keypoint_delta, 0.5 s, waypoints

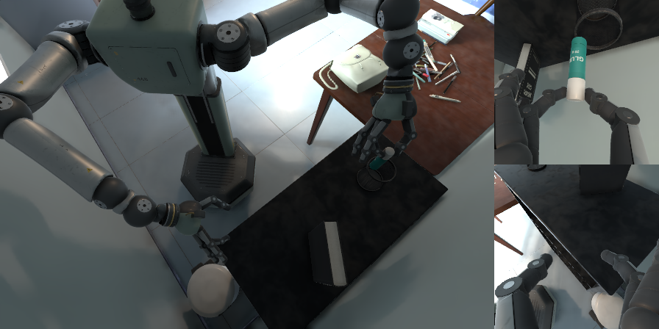R -103 714 130, 80 61 -1, -1 0 -100, 69, tips 0 -44 145, 23 102 129, 0 43 146, -23 102 129. L 330 581 280, 5 71 -70, 100 1 8, 18, tips 0 17 144, 23 -77 145, 0 -18 146, -23 -77 146. Camera 793, -5 92 40, 100 6 0

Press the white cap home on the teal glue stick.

R500500500500501504500501495t500500500i500499500m500500500r500499500 L523498500502499502531500500t500489496i500501501m500517493r500500500
